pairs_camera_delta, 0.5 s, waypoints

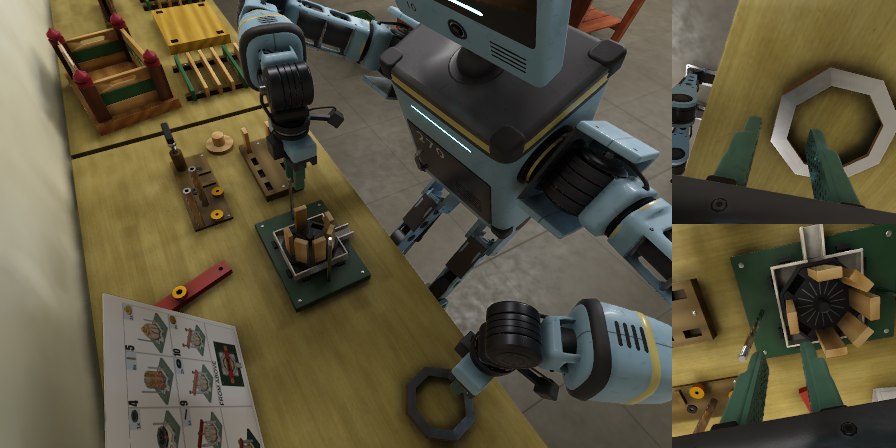R -85 -96 761, -3 61 79, 50 69 -52, 29. L 236 279 666, -3 61 79, -77 49 -41, 40. Base. Camera 1566, 3 -61 -79

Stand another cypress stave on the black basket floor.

R: position x=-62 y=-83 z=+65 rotation rx=+1.2 ry=-19.9 rz=-25.6 grip=+3 | L: position x=-1 y=+0 z=+0 | base forward=+0 left=+0 turn_left=+0.0
